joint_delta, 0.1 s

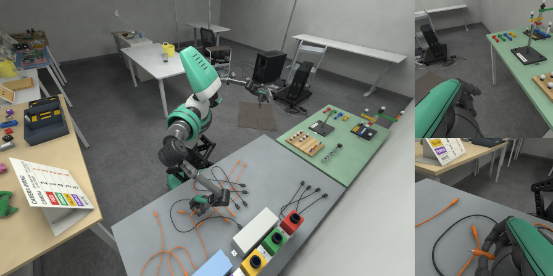R joints -29 118 -3 101 -69 90 44, 266 -516 827, -18 -45 -88, -92 39 0, 0, tips 17 35 106, 19 55 108, 7 45 63, -10 43 56, -22 42 51. L joints 111 111 -94 130 54 -68 98, 442 470 992, 45 -21 -87, -44 -90 -1, 72, tips 15 12 123, 15 -106 124, 6 -43 75, -10 -40 66, -21 -39 60. Torso joints 213. Base. Camera 470 -877 1748, -27 69 -68, 92 38 2

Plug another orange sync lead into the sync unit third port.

R576509439550439497440499t501504499i501496497m500500500r500500500l500500501 L500500500500500500500499t500500500i500500500m500500500r500500501l500500500 B500500500
